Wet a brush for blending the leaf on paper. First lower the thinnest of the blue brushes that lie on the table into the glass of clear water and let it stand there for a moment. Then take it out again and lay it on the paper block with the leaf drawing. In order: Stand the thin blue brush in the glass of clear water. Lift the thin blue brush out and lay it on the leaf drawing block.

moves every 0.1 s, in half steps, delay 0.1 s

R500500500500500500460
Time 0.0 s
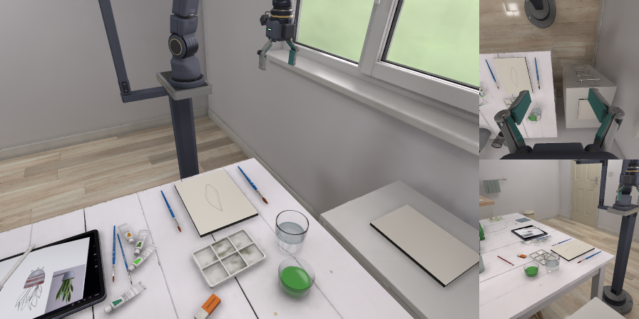C535 R530563470500600500588500547096e469479504

R495502495500500500460
R487504486500500500460
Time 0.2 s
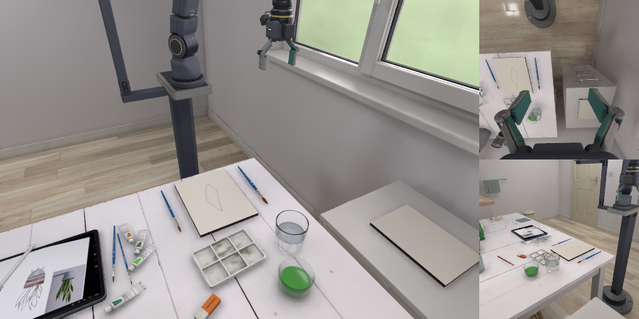C535 R529563470500600500588500547096e469479504

R474506471
R458512455500500500460
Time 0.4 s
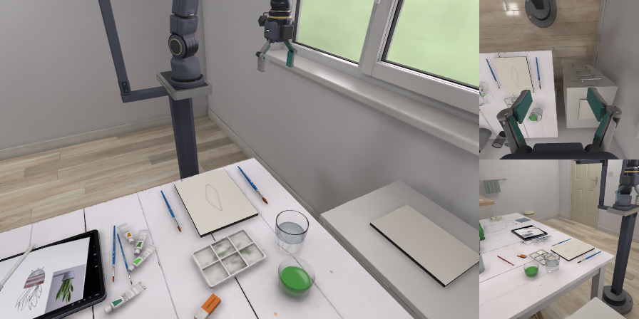C535 R528564468500600500588500547089e469479504

R443516440498500500460
R435520430498498498460
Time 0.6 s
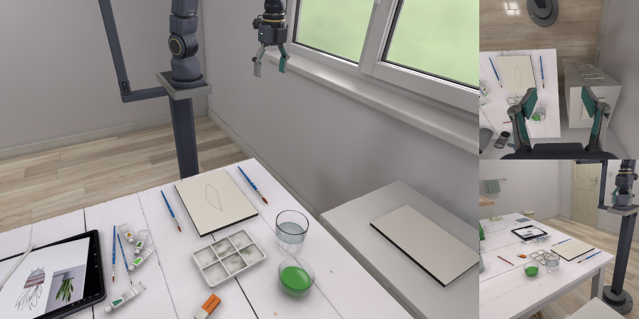C535 R520566460500600500588500547068e467479502

R430522424498498498460
R427524423498500500460
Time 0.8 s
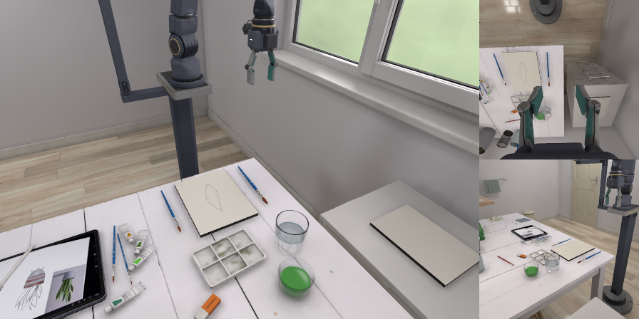C535 R515568454501600500588499548054e466479502

R430526424498500500461
R430528426498498500500
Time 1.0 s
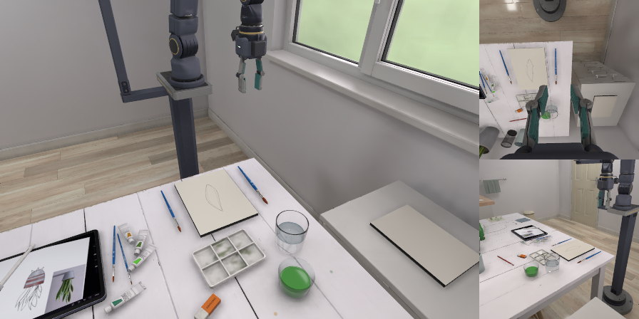C535 R505571443501600499588499548032e466479497

R430528426
R430530424
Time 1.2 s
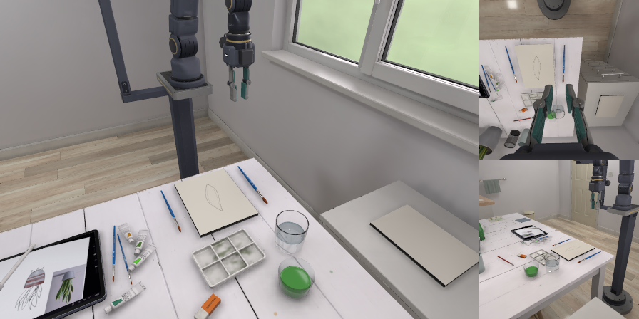C535 R497575435501600499588499548014e466480493

R432532424496500501500
R432532426496498499500
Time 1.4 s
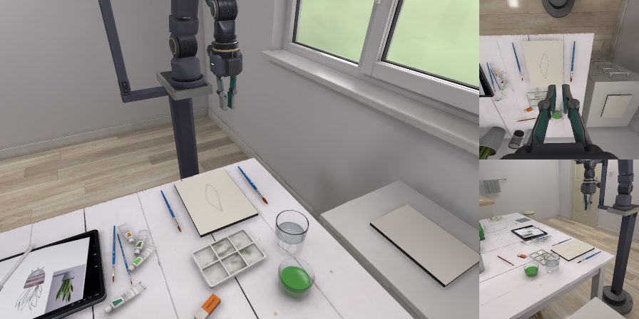C535 R489578426501600498587500548011e466482487

R432534426
R432536426
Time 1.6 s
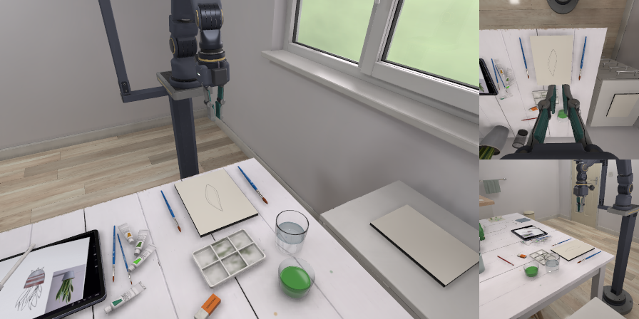C535 R483581420502600498587499549011e466483484

R432538428
R434540428496500501500
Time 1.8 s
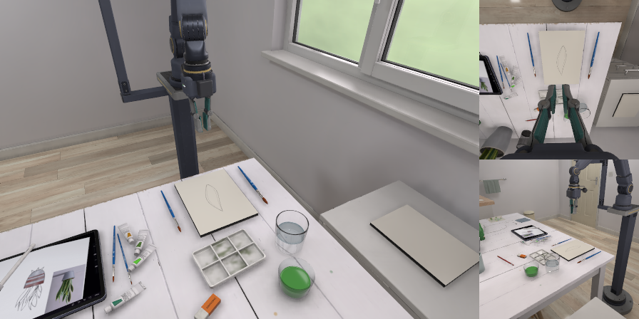C535 R473586410502600498587499549011e465489474

R434542428
R435544430498498498500
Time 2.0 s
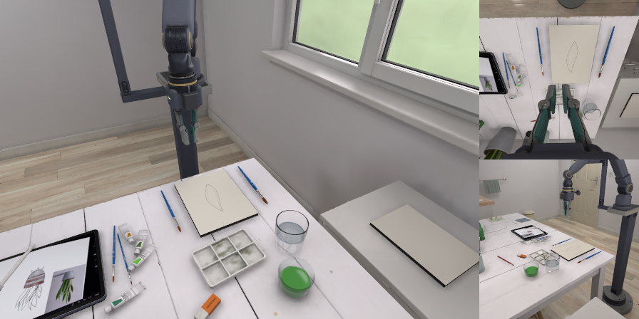C535 R466591402502600497587500549011e463493466

R437546429498498498500
R439548431
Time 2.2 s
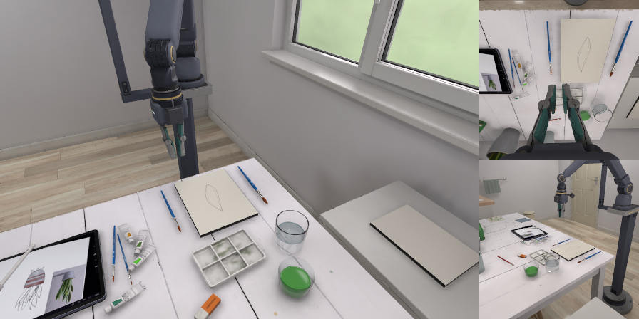C535 R458596394503600497586499550011e460499459

R439552433496500501500
R439556433
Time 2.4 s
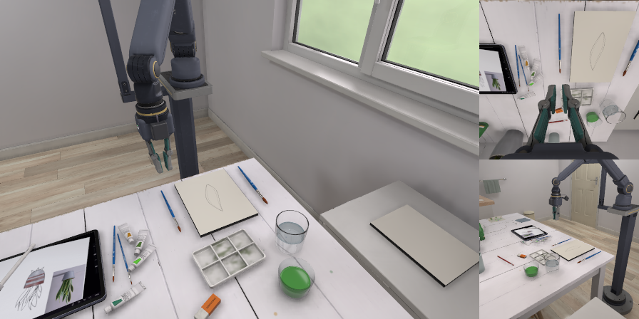C535 R451602387503600496586500550011e456505452

R442560434
R444562436498498498500
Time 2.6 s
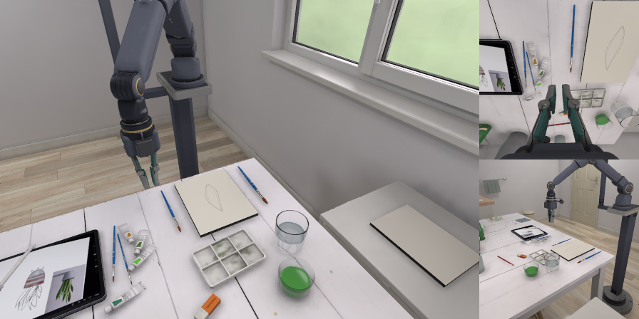C535 R444609379503600496586500550011e452514446

R447568439
R450574443
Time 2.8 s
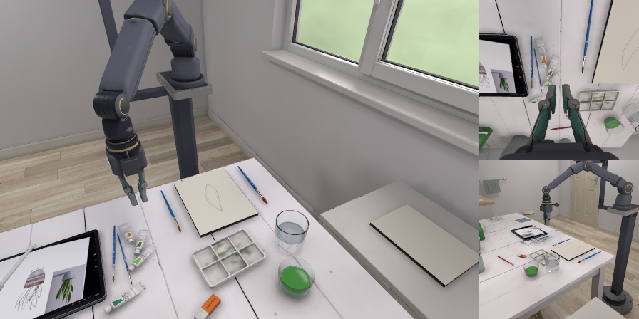C535 R438616373504600496586499551011e448524440

R457576450496500501500
R467576458
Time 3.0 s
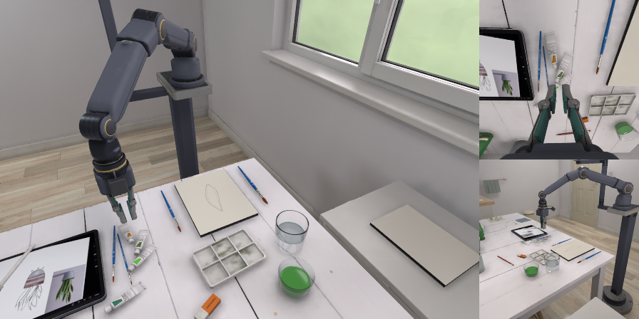C535 R433625367503600495586499551011e444536436

R477570468
R485560478
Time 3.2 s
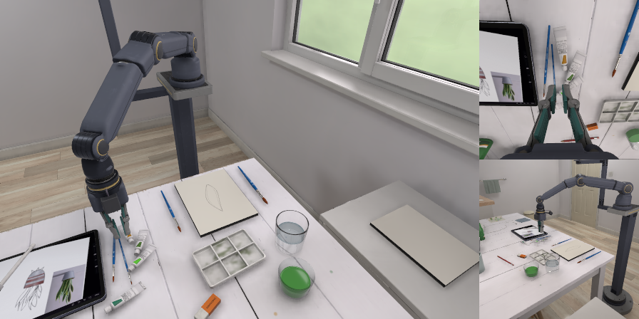C535 R430633364503600495586500551011e441547434

R493544487
R499528494
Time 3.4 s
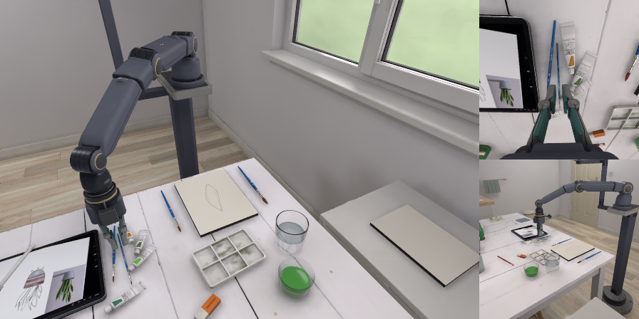C535 R429637363503600495586500551011e440552434

R501514496
hold
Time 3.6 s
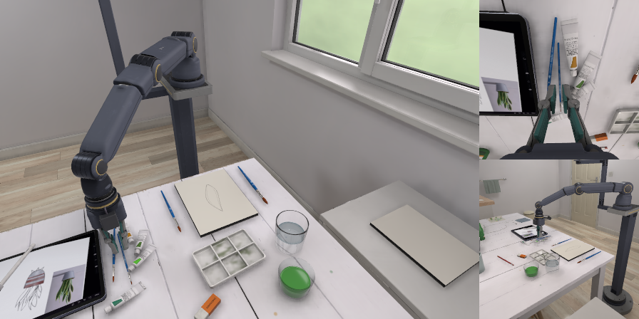C535 R428639362503600494586500551011e440556434

hold
hold
R500500500
